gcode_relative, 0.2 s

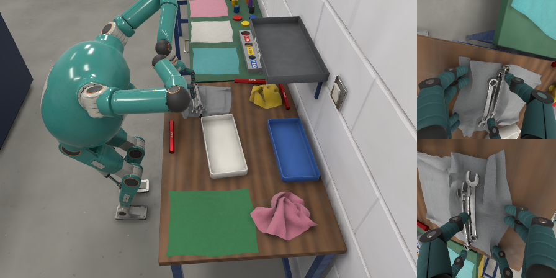R 406 -23 31, 37 6 -93, -92 -15 -38, 63, tips 0 -41 145, 12 39 146, -12 39 146. L 413 93 31, 37 7 -93, 91 16 37, 64, tips 0 41 145, 12 -40 146, -12 -40 146. Base. Camera 460 -1210 1045, 3 68 -74, 100 -6 -1

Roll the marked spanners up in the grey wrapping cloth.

T1 G91 G1 X0.0 Y0.0 Z0.0 A0.0 B0.0 C0.0 S66.1
T1 M100 (index) 0.0 1.0 -0.2
T2 G91 G1 X0.0 Y0.0 Z0.0 A0.0 B0.0 C0.0 S68.4
T2 M100 (index) 0.0 0.6 0.9
